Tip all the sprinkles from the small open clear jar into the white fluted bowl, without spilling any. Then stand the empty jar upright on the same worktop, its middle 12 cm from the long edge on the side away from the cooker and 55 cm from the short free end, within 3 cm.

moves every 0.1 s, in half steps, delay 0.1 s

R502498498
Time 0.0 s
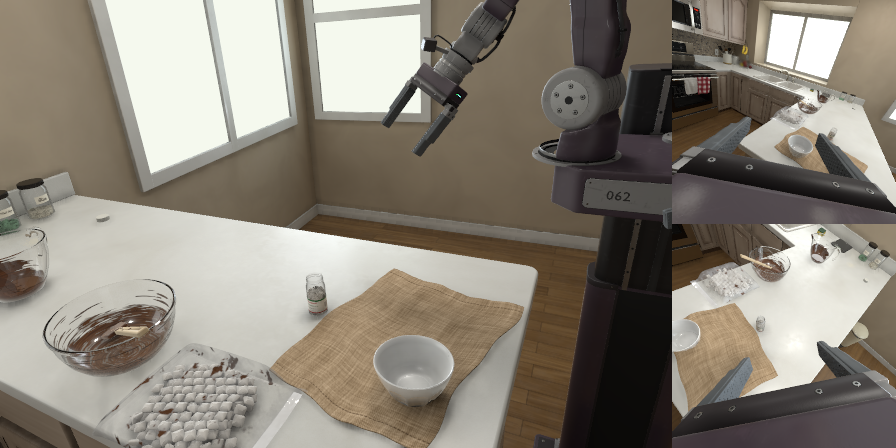C524 R531565496437578499456466583110e604469460 L599567367403525504504500600110e669487371

R497502497498500500500
R488510491494498499495 L502500498
R473524484488494497500
R458542479484492499487
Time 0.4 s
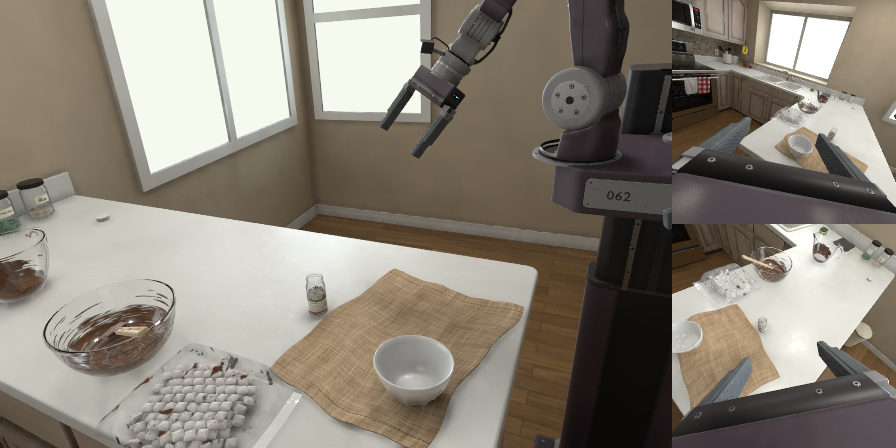C524 R529566495438578496455469583105e603470462 L599567367403525504504500600110e669487371

R448560475480492498500
R444574474480492498492
R444580474480492498500 L500498500
R447584472482494498496
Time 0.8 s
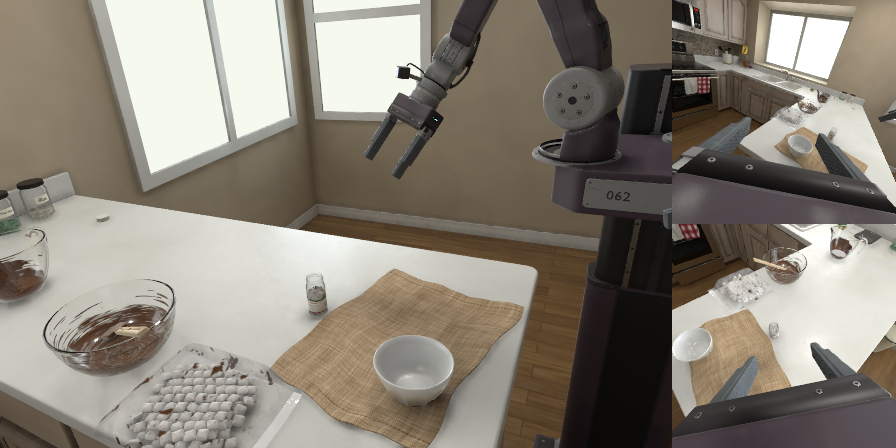C524 R518580490441578481449482584089e588474475 L599567367403525504504500600110e669487371

R451584473486494499500
R452586475488494499500
R454586476488496499500
R454586476490496500500
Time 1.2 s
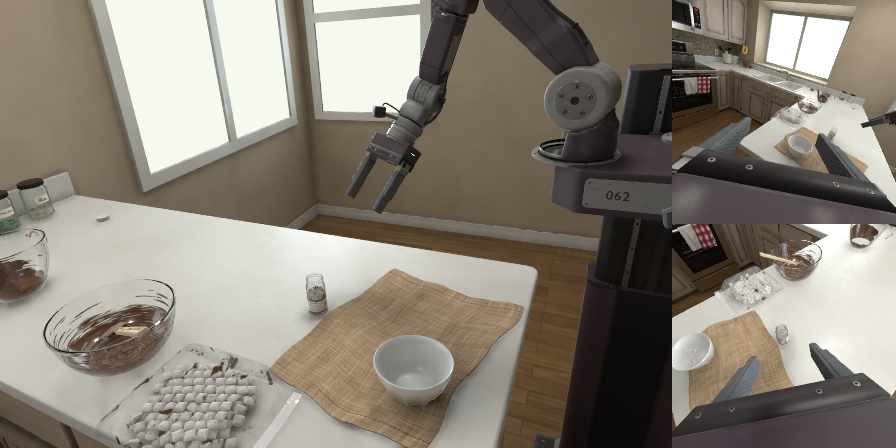C524 R507599484444577470444492583085e570487486 L599567367403525504504500600110e669487371

R454586478492498500500
R454586476492498500500
R454582474494498501500
R456574474496498501500
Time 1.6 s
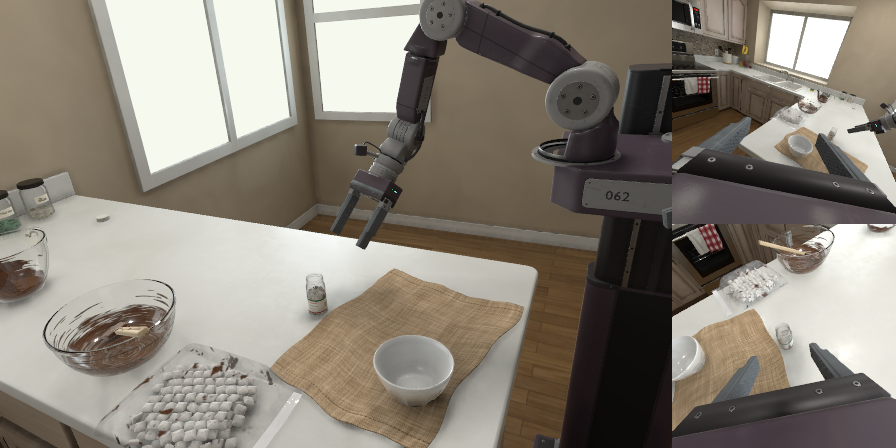C524 R495619478446575462442499581085e553509492 L599567367403525504504500600110e669487371

R464558476
R477536483
R488518491500502500500
hold
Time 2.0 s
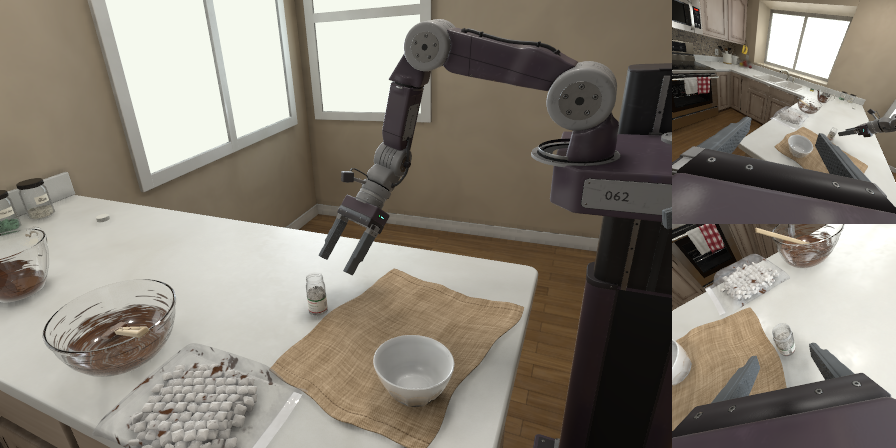C524 R490628475446574461442500581085e548517490 L599567367403525504504500600110e669487371

hold
hold
hold
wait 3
R504496499
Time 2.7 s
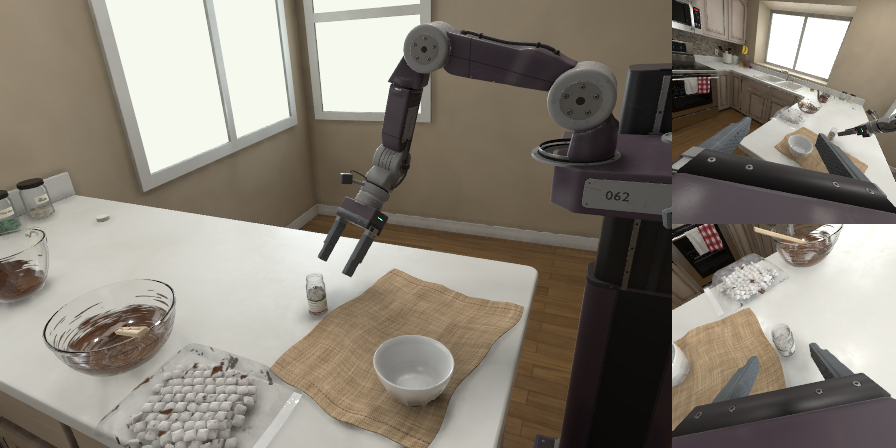C524 R489629475446574461442500582085e547518490 L599567367403525504504500600110e669487371

hold
hold
R500500498
R493510494
R485522486
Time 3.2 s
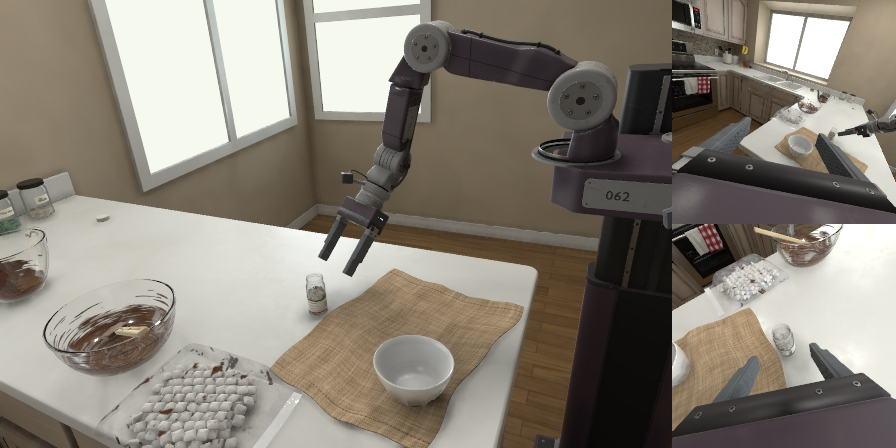C524 R490629475446574461442500582085e547518490 L599567367403525504504500600110e669487371

R472540478
R461552471
R461554471
R467546474
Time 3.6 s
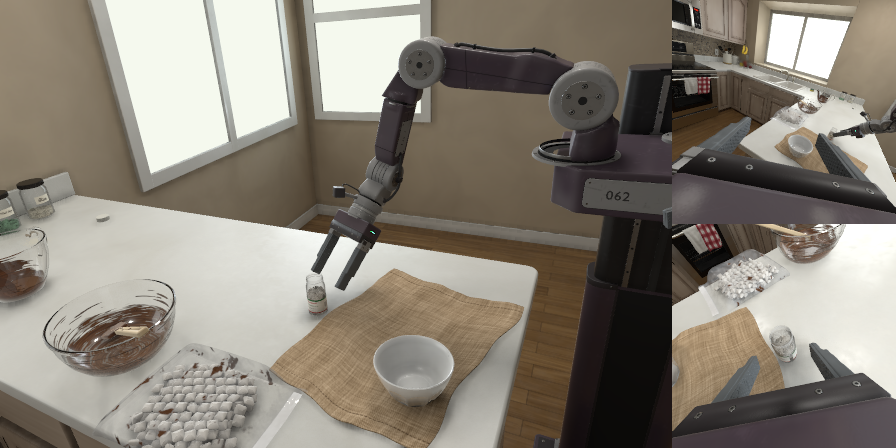C524 R484636470446574461442501581085e543527487 L599567367403525504504500600110e669487371

R474534480
R481526486
R488518489
R491510494
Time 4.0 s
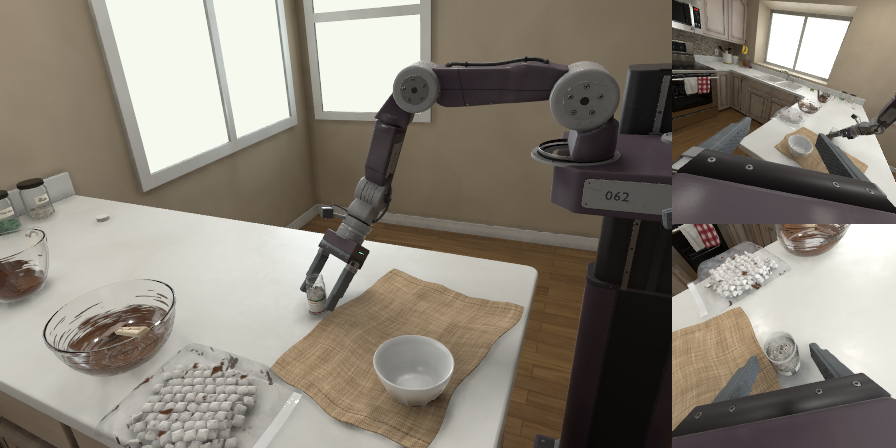C524 R478645466446574461442501581085e540536483 L599567367403525504504500600110e669487371

R497504497
hold
hold
R502498500500500500460
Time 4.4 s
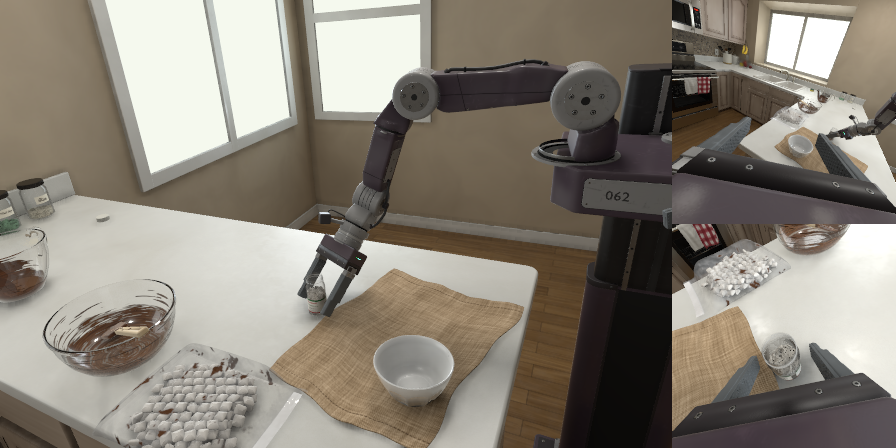C524 R476647465446574461442500581085e539538482 L599567367403525504504500600110e669487371

R502498498500500500460
R502498498500500500460
R502496500500500502460
R502498500500500502460
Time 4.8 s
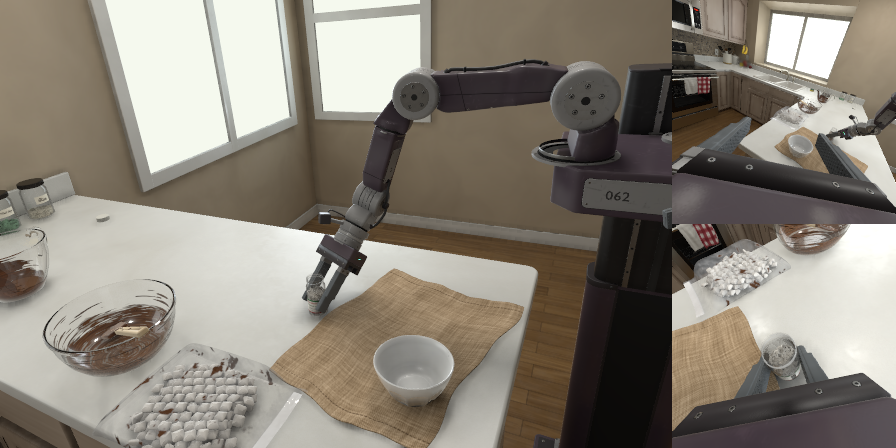C524 R476647465446574461442500581045e539538482 L599567367403525504504500600110e669487371

R502498500500500500460
R502498498500500500490
R502498498500500500490
R502498498500500500490
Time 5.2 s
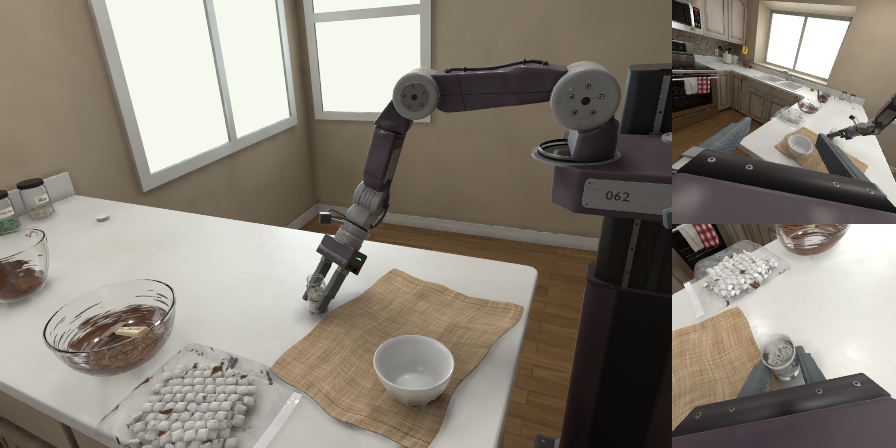C524 R476647465445574461442500582042e539539482 L599567367403525504504500600110e669487371

hold
hold
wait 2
R502484498
R506468493
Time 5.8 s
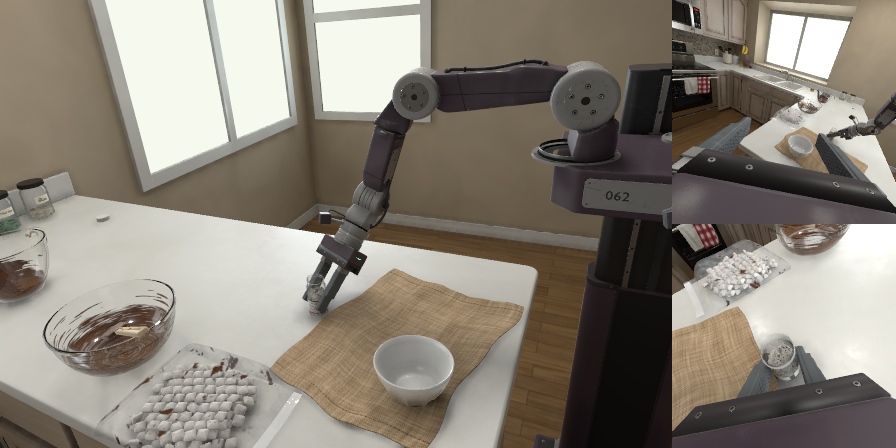C524 R476647465446574461442500581041e539538482 L599567367403525504504500600110e669487371

R515446477494504499500
R527432459487508495500
R540432439479512491500
R547438424473514490500
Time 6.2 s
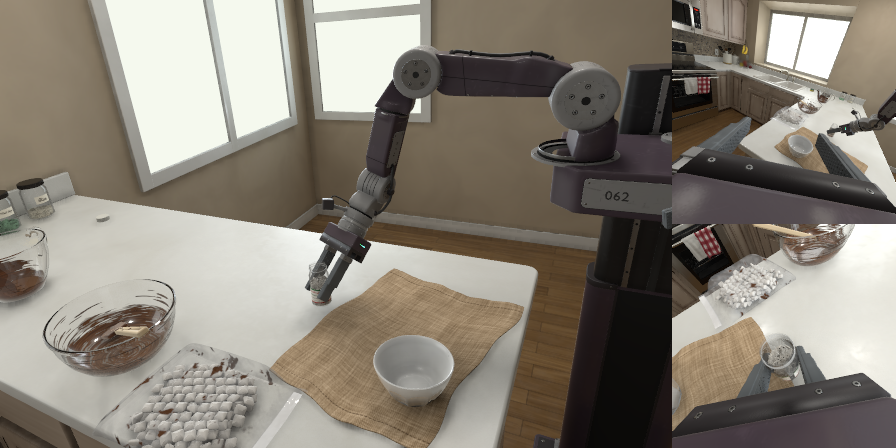C524 R480635459445573459446506584042e540528480 L599567367403525504504500600110e669487371

R551450415470514489500
R554458409470512487500
R557466406470512487500
R558470404472512488500
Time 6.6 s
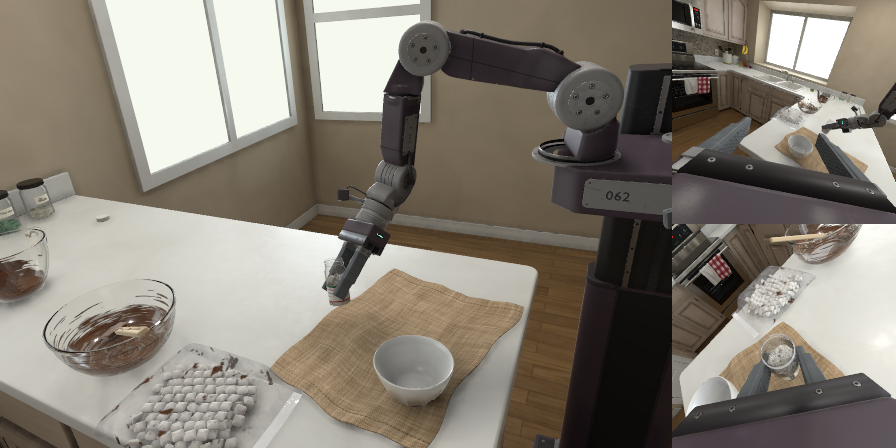C524 R492625439447568450458530586042e541516471 L599567367403525504504500600110e669487371

R559476404472512486500
R562480403473512484500
R562484403473512484500
R560486402473510484500
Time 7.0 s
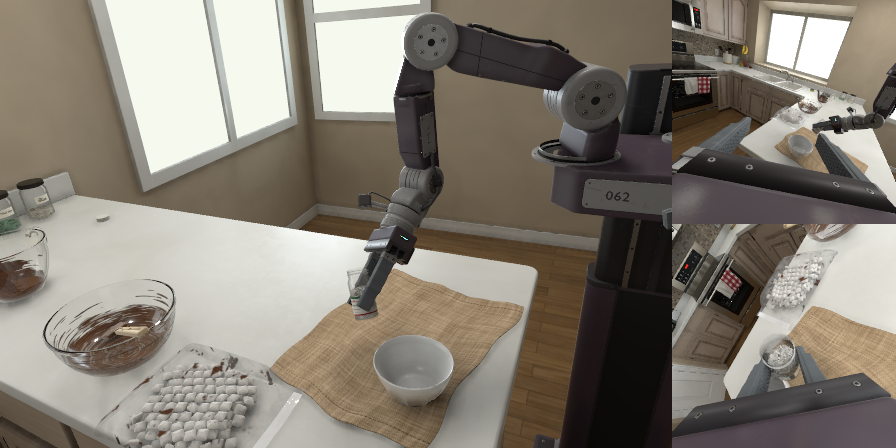C524 R503621422448564444469547582042e541514462 L599567367403525504504500600110e669487371

R561492405473508484500
R561496407473510482500
R561500407474510480500
R559502408476508480500
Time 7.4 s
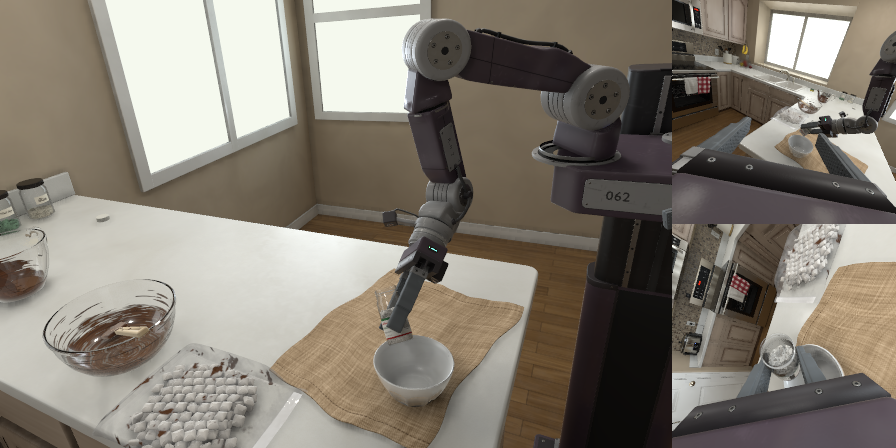C524 R515620402451559436483565574042e540516446 L599567367403525504504500600110e669487371

R555506418476508480500
R548508429478508481500
R535506450483504486500
R523502470490502492500
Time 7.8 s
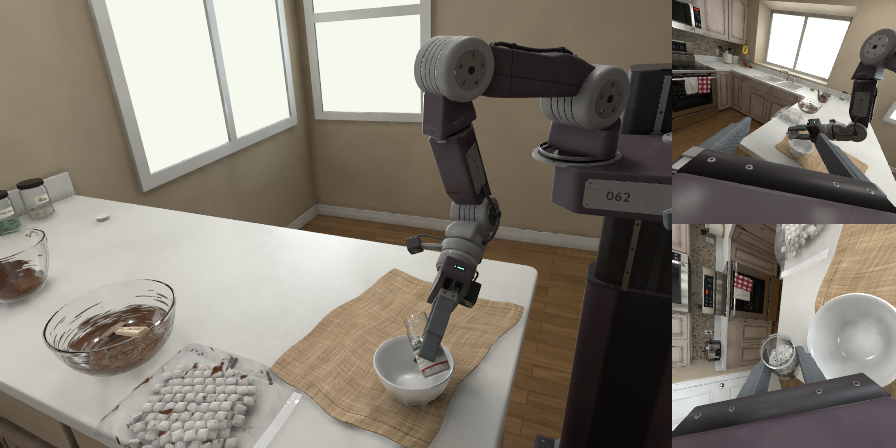C524 R525622385455555429497578563042e543522429 L599567367403525504504500600110e669487371

R512500490
R504498499498500498500
R502498502
R502498500
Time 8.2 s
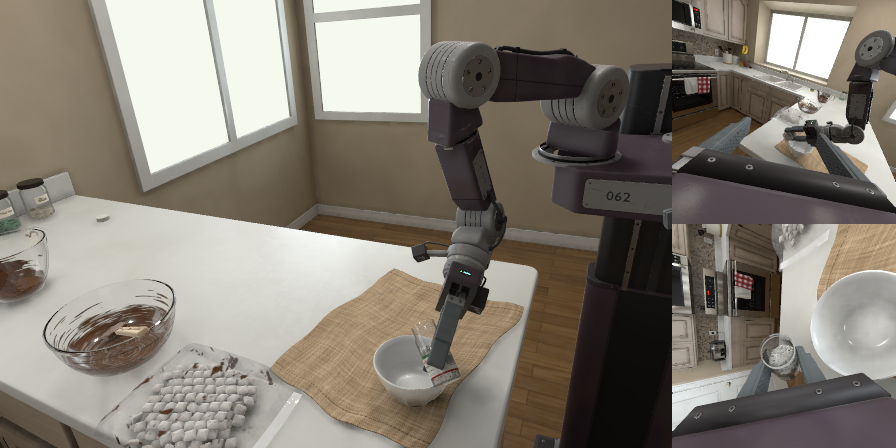C524 R527622383457554428500580560042e545523426 L599567367403525504504500600110e669487371

hold
hold
hold
hold
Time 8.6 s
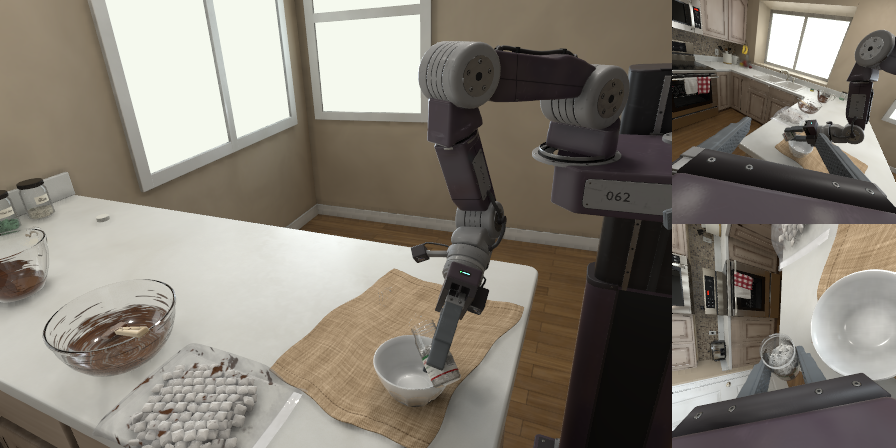C524 R527622382457554428500580560042e545523426 L599567367403525504504500600110e669487371

R502496502496502499500
R500496500491506496500
R501498496484508488500
R499498496479512483500
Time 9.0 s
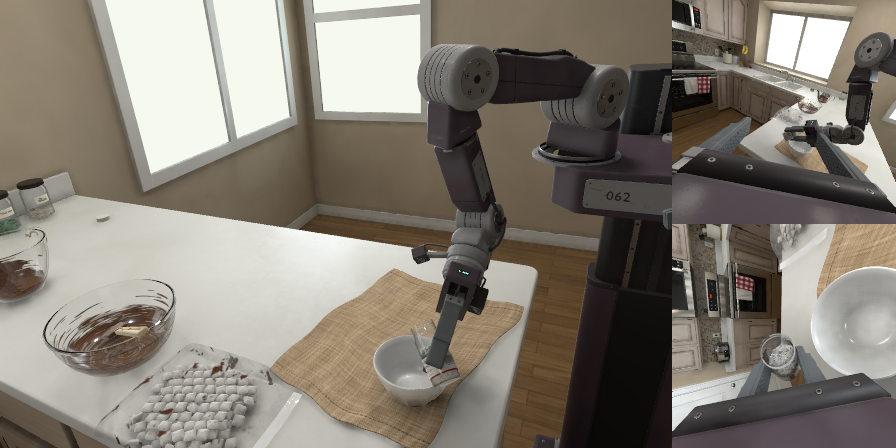C524 R527622382456552427504582556041e544524426 L599567367403525504504500600110e669487371

R497498495474514480500
R498498498472514480500
R496496499470514477500
R498494500470512477500
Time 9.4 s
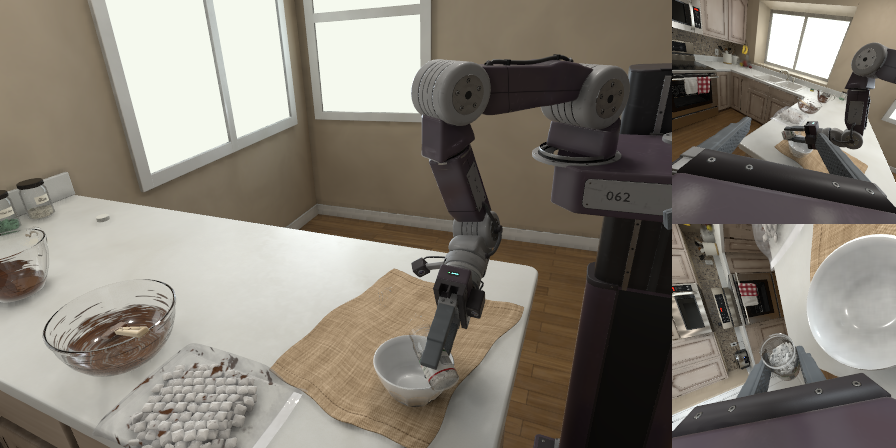C524 R526622381456544422521590539042e542530428 L599567367403525504504500600110e669487371

R498494500470512477500
R498494500470512477500
R496494501470510477500
R497494503471508475500
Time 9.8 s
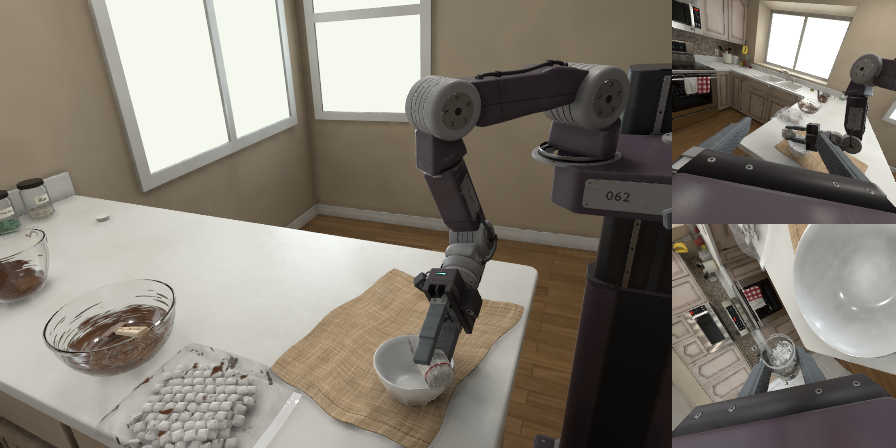C524 R525622381456534417540590516042e540536431 L599567367403525504504500600110e669487371

R497492505473506476500
R497492505474506478500
R499492506474506480500
R499492506476504480500
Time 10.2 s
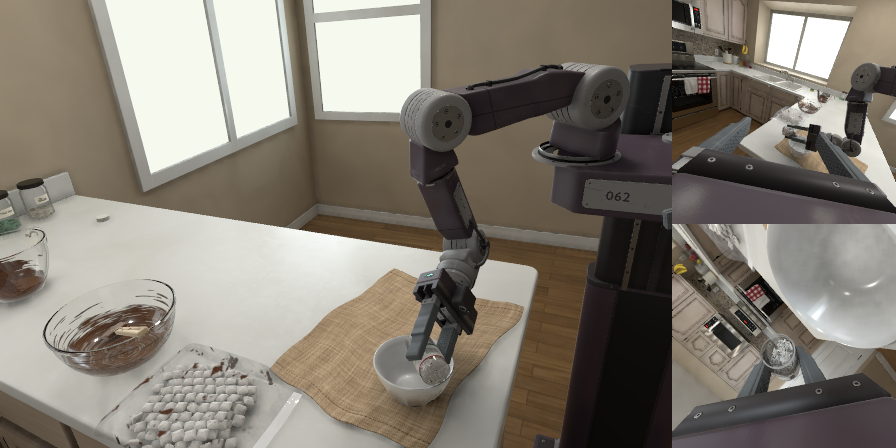C524 R523621381457525413556583496042e538541435 L599567367403525504504500600110e669487371

R496490507476504480500
R498490508476504480500
R498490508476502480500
R498490508476500480500
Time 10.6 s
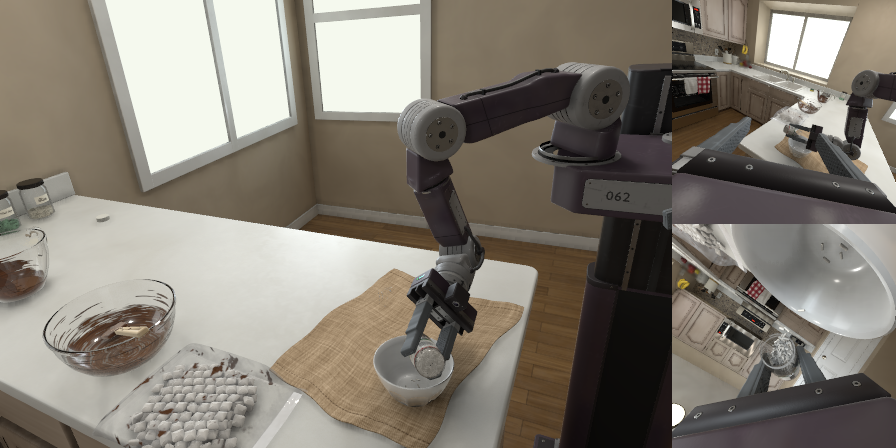C524 R523619383457516411567572480042e537546439 L599567367403525504504500600110e669487371

R496488509476500480500
R496488509474500478500
R498488510474500478500
R497488512474500478500
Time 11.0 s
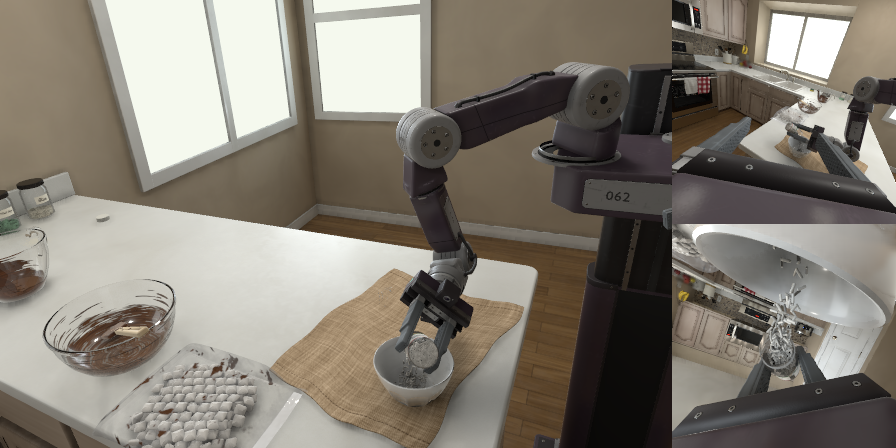C524 R521617384459505409577555469042e537550444 L599567367403525504504500600110e669487371

R497488512472498478500
R496488511472496478500
R496488511474496478500
R497490512476496478500
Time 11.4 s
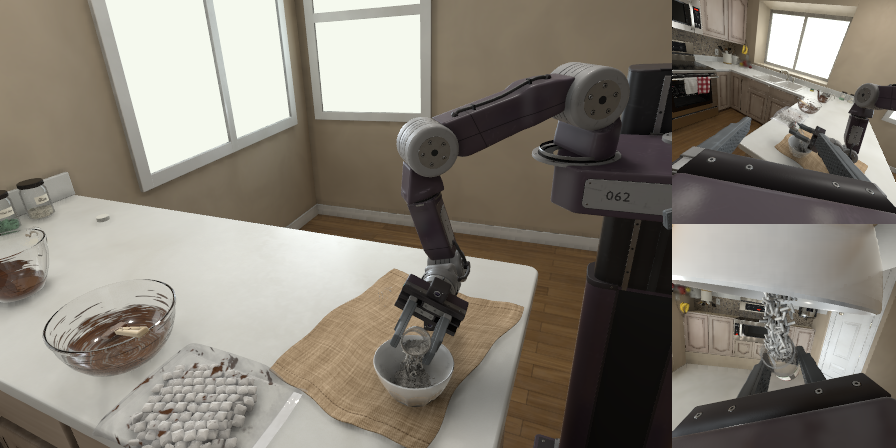C524 R520615386461494408585535461042e537556447 L599567367403525504504500600110e669487371

R500492508481496484500
R501494504488498491500
R502496502
hold
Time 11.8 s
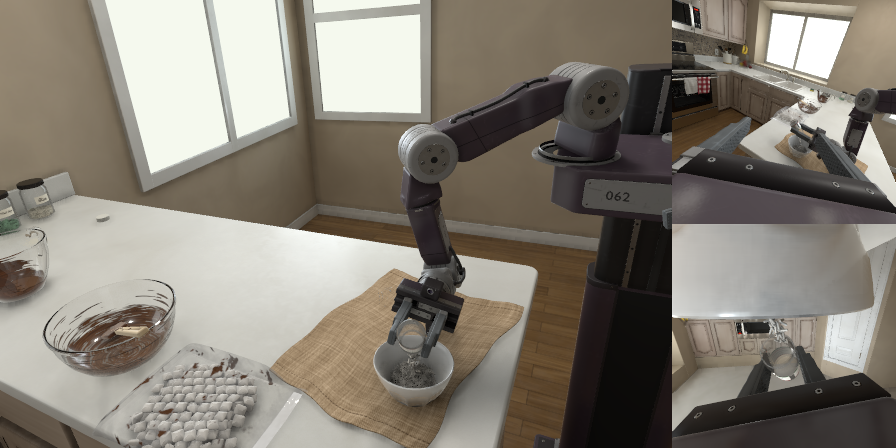C524 R519614388462487408589521460041e538559449 L599567367403525504504500600110e669487371

R502498500500500500500
hold
hold
R504498501
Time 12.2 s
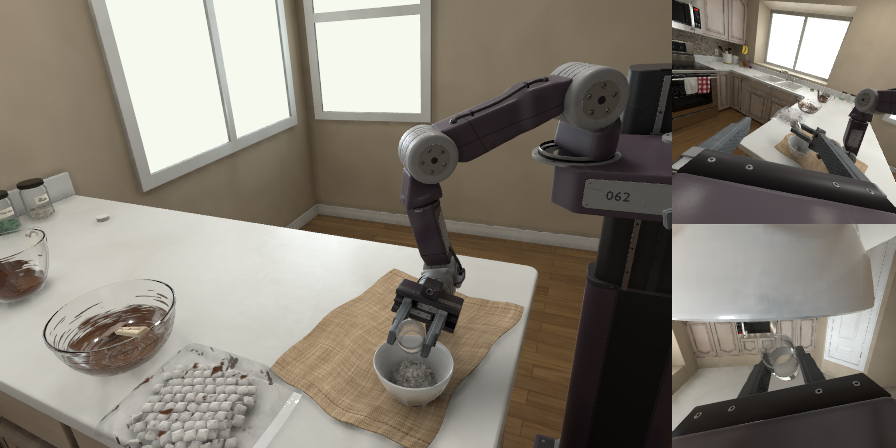C524 R519614388462487408589521460041e538559449 L599567367403525504504500600110e669487371

hold
hold
hold
hold
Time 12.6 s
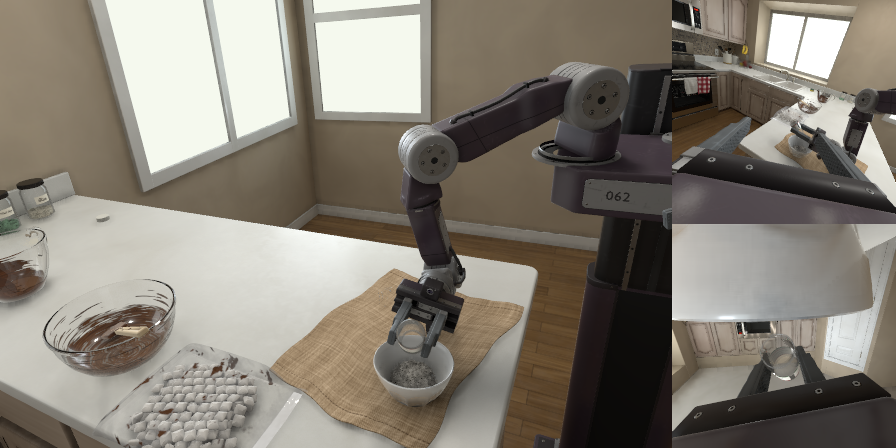C524 R519614388462487408589521460041e538560449 L599567367403525504504500600110e669487371

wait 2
R503498505502502502500
R500500508507504508500
R497502516512508513500
R495506525517512518500
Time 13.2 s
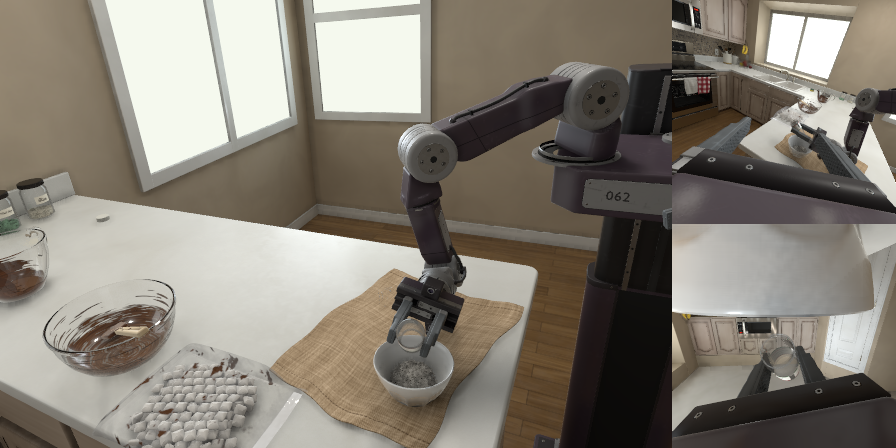C524 R519614389460489409588525459041e537559450 L599567367403525504504500600110e669487371

R491506533522514523500
R488506538526516524500
R487506542526516524500
R488506547526514524500
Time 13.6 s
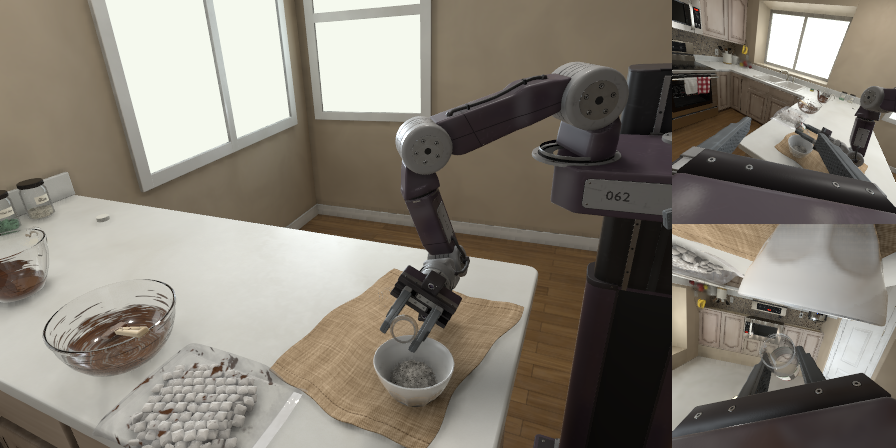C524 R516616396452496412577545456041e537557455 L599567367403525504504500600110e669487371

R485504552527514524500
R484504556528514522500
R483504560528512520500
R482504564528512520500
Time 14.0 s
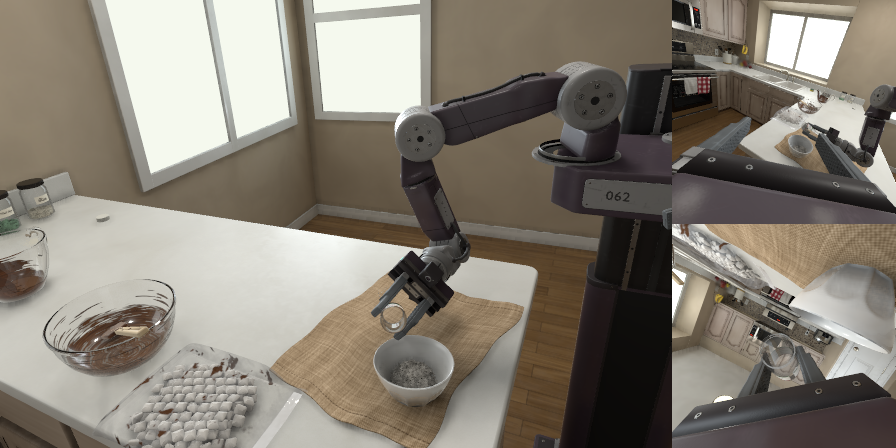C524 R512618407443504418563566460041e536554464 L599567367403525504504500600110e669487371

R481504568530512521500
R481502570530512521500
R478502573531510519500
R478502575533510517500
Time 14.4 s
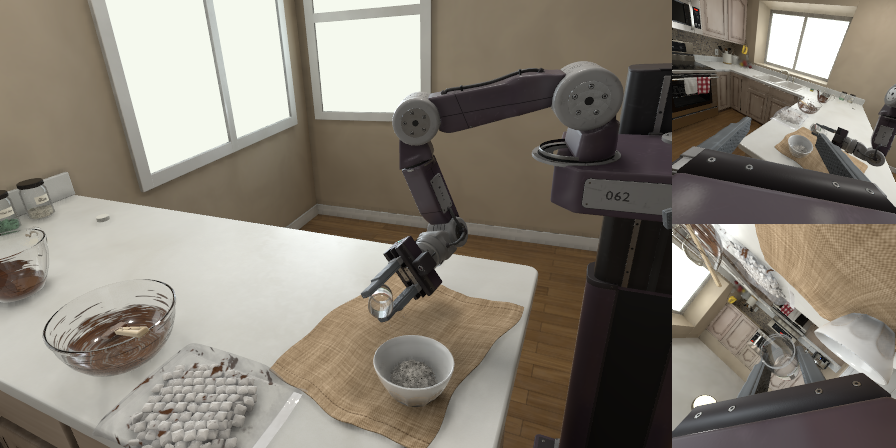C524 R507619424435513425547584473041e539548479 L599567367403525504505500600110e669487371

R479502577534510515500
R479502579534508515500
R476502583534506515500
R476502585534508515500
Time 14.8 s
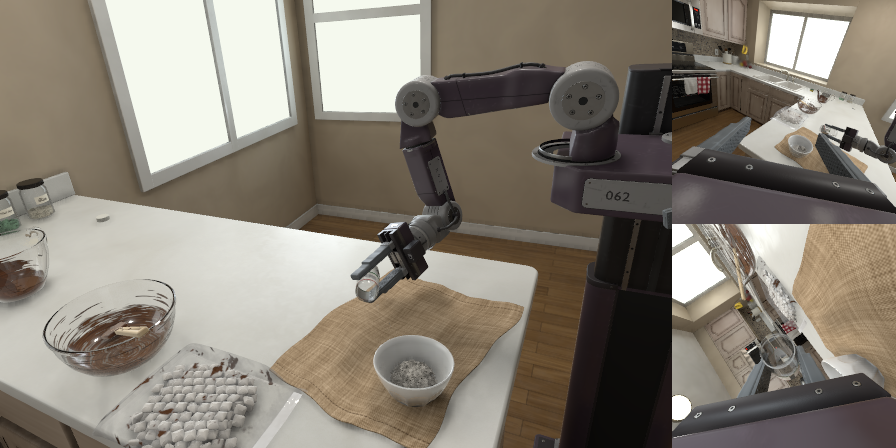C524 R502620440429522434536593493041e543542490 L599567367403525504504500600110e669487371

R476500585534508513500
R476500585534506511500
R475502587534504511500
R475502589537504510500
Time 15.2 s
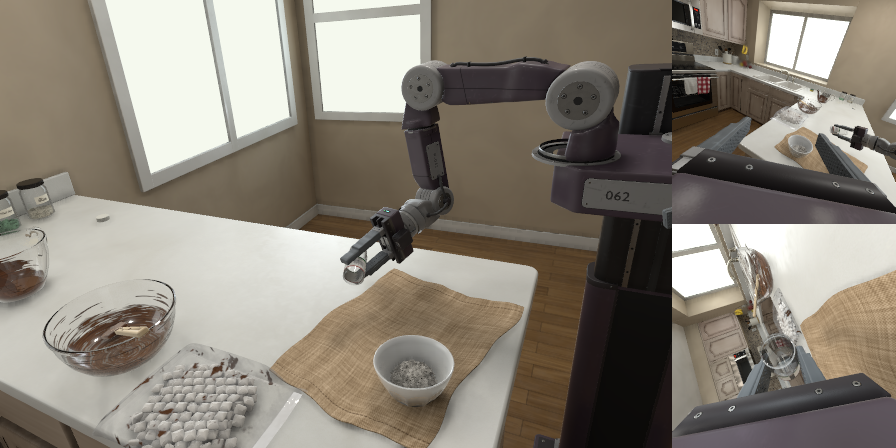C524 R497620456424529442528595512041e547537496 L599567367403525504504500600110e669487371

R475502589537504510500
R475502589535504508500
R477504589535504508500
R477504587538502506500
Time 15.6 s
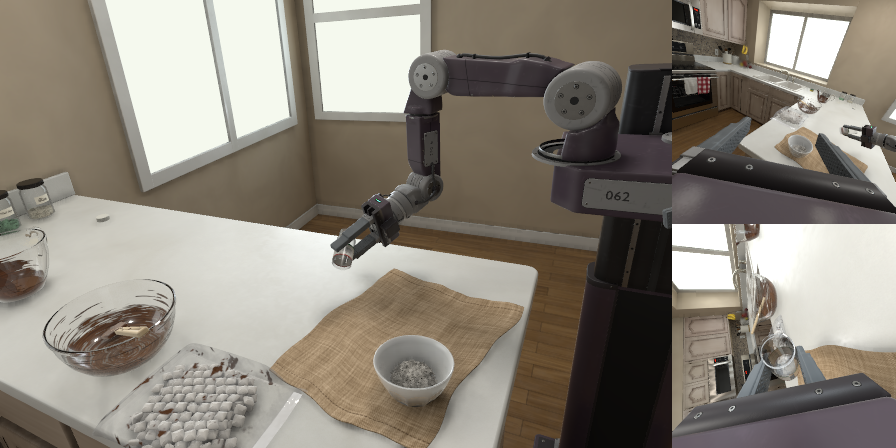C524 R491621475421537452521591536041e551533502 L599567367403525504504500600110e669487371

R477504587538502504500
R477504587538500504500
R478506585536500502500
R478508583537500500500
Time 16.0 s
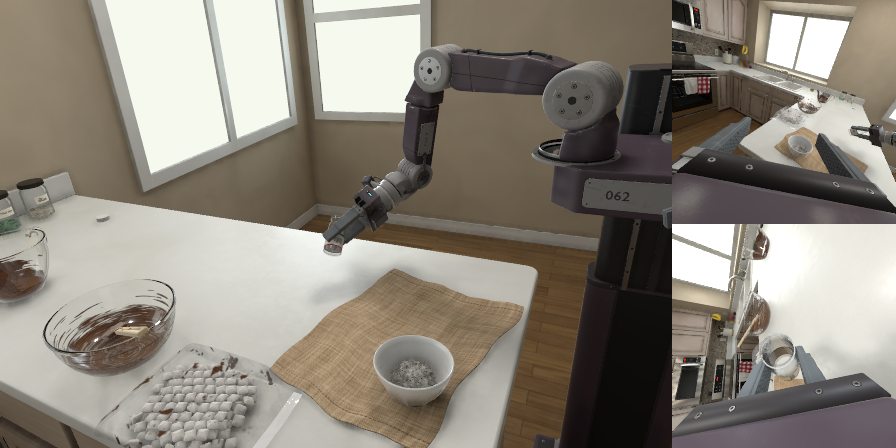C524 R486623496419547464518577561041e556530506 L599567367403525504504500600110e669487371

R478510581539498500500
R481512580539496500500
R482514576537496498500
R482516572538496496500
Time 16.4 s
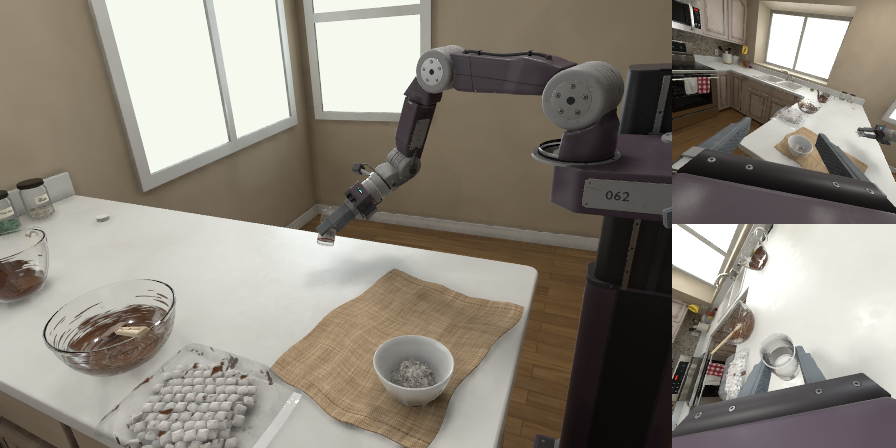C524 R481625511420554474515560578041e557531507 L599567367403525504504500600110e669487371

R484518566538494494500
R485522562538494494500
R486524554539492492500
R489528549537490490500
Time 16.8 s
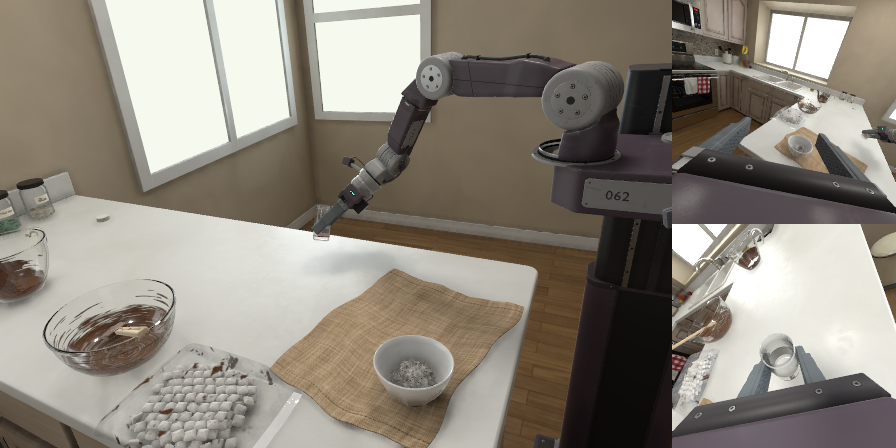C524 R478630526423563486513536592041e557535508 L599567367403525504504500600110e669487371

R493532541535490489500
R495538532534490487500
R497542522534488487500
R499544512529488488500
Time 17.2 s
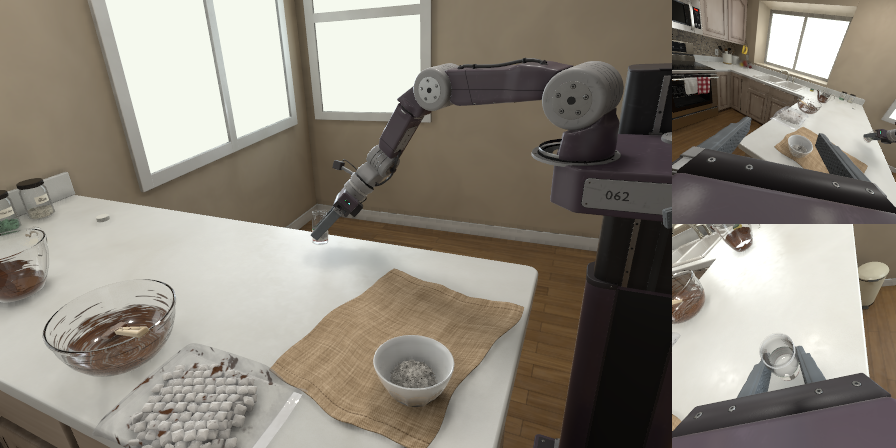C524 R476637534430571497507511599041e555540507 L599567367403525504504500600110e669487371

R502542502518492492500
R502536498
R503524497
R502514498
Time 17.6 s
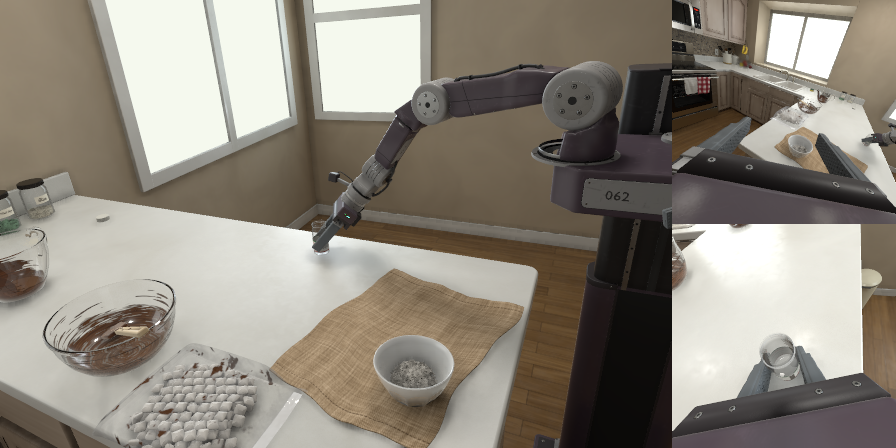C524 R476646535433575501502500600041e554548505 L599567367403525504504500600110e669487371

hold
hold
hold
R503500497500500500533
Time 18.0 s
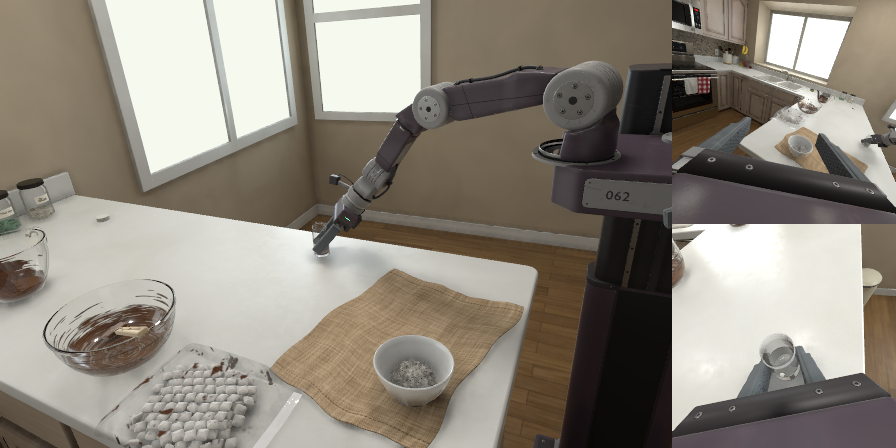C524 R476647535433574501502500600041e554550505 L599567367403525504504500600110e669487371

hold
hold
hold
R500498498
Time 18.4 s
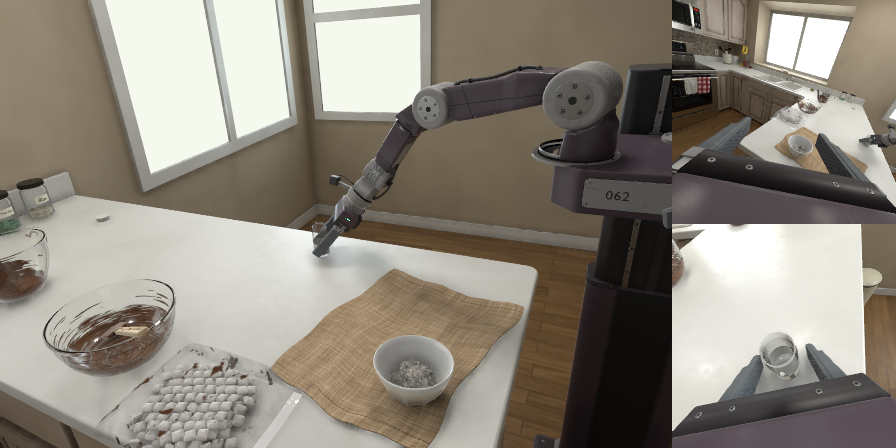C524 R476647535433574501502500600074e554550505 L599567367403525504504500600110e669487371

hold
R502496498
R511486498
R519474498
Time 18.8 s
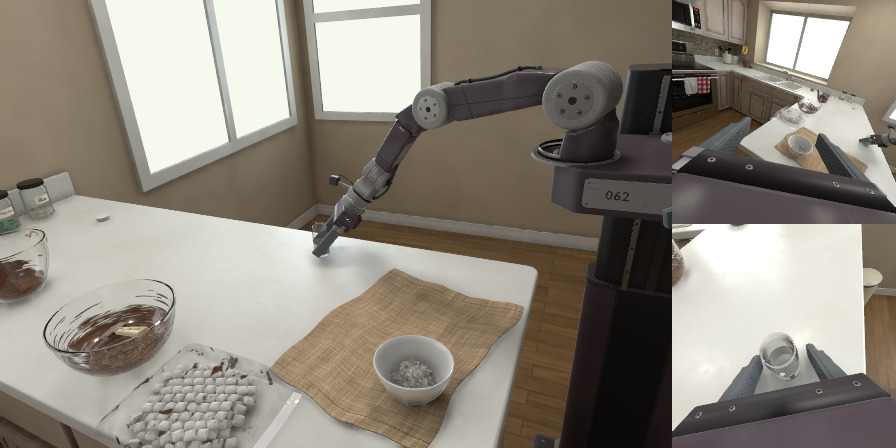C524 R476647535433574501502500600074e554550505 L599567367403525504504500600110e669487371

R531454497
R544436497 L502500498
R548422496
R546418496
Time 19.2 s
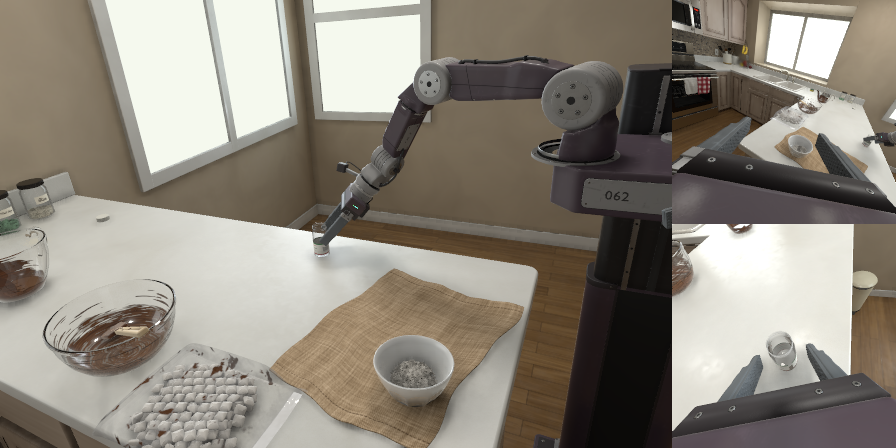C524 R483637535433574502503500600074e555537507 L599567367403525504504500600110e669487371

R540418494
R534422495
R526440495
R515462497
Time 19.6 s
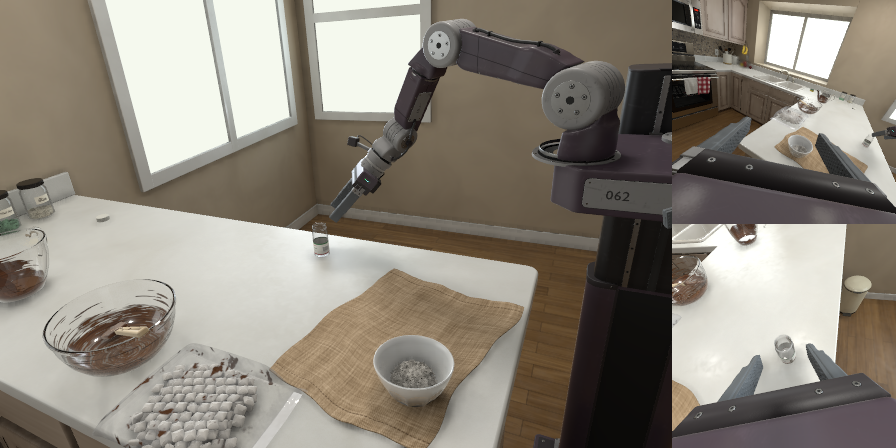C524 R491619535433574502503500600074e561516507 L599567367403525504504500600110e669487371

R507480497
hold
hold
hold
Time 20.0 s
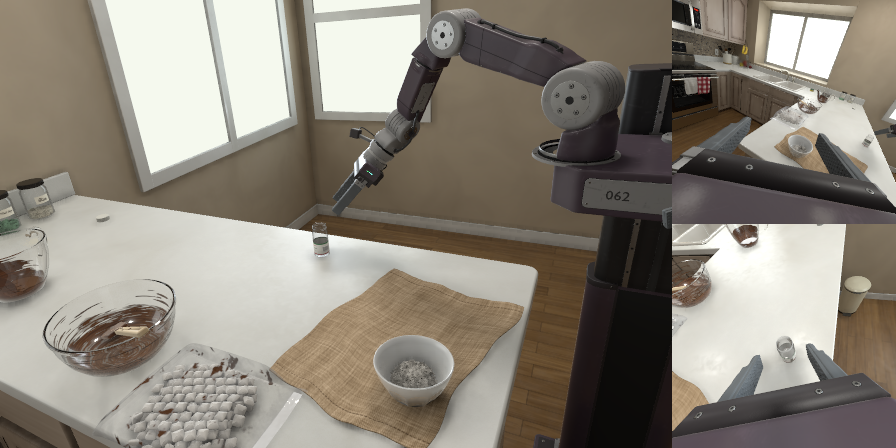C524 R491617535433574501502500600074e562514506 L599567368403525504504500600110e669487371

hold
hold
hold
R501498496
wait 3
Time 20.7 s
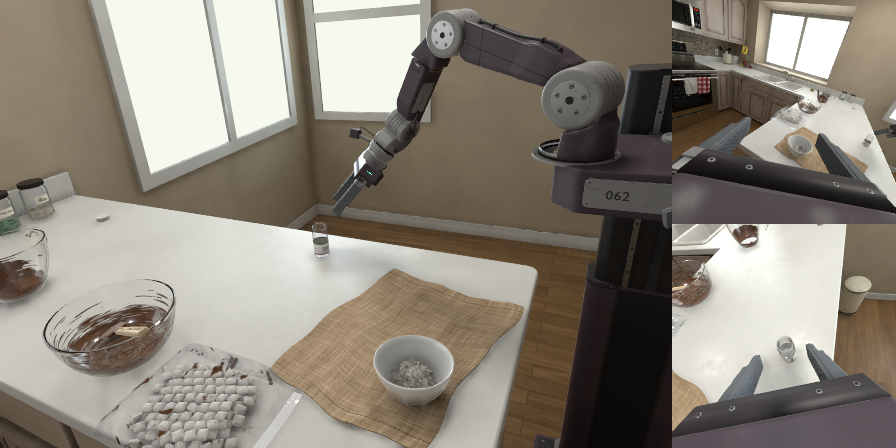C524 R491617535433574501502500600074e562514506 L599567367403525504504500600110e669487371

hold
hold
hold
hold
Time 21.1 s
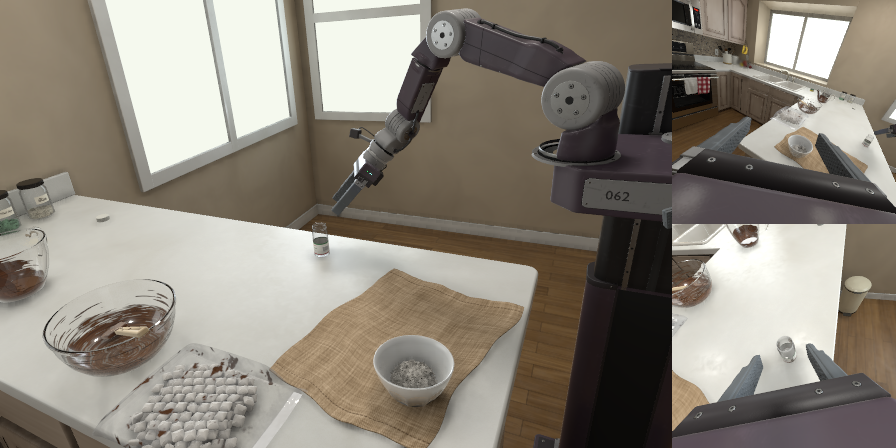C524 R491617535433574501502500600074e562514506 L599567367403525504504500600110e669487371

hold
hold
hold
hold
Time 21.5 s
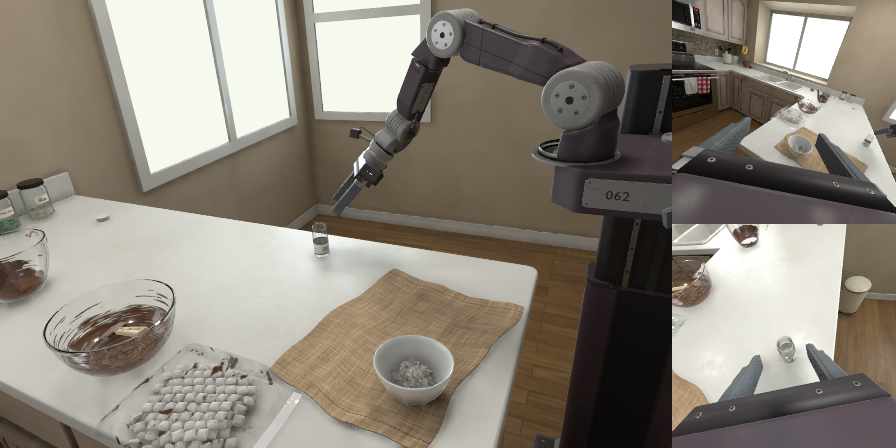C524 R491617535433574501502500600074e562514506 L599567367403525504504500600110e669487371

done
